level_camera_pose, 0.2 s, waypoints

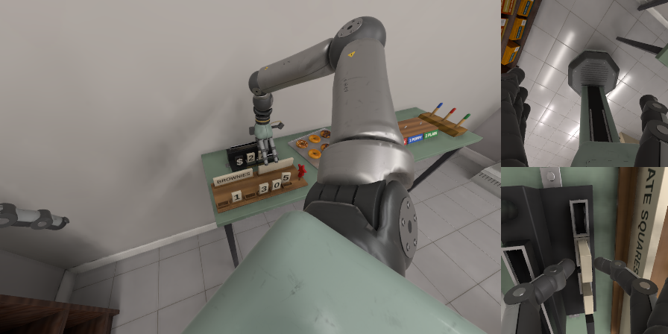R 55 512 591, 3 99 -11, 34 -11 -93, 22, tips 0 -21 144, 23 99 132, 0 19 147, -23 99 133. L -335 228 54, 0 100 0, 67 0 74, 126, tips 0 76 145, 23 -74 147, 0 -74 147, -23 -74 147. Base. Head -48 46. Camera 578, 0 72 69, 100 0 0
R514628398503599489534489407022t500500500i500500500m500500500r500500500 L416557263500600500567500574126t500500500i500500500m500500500r500500500 B500500500 E500500

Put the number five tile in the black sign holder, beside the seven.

R514625397503599489534489407029t500496500i500502498m500504500r500504497 B500500501 E505498
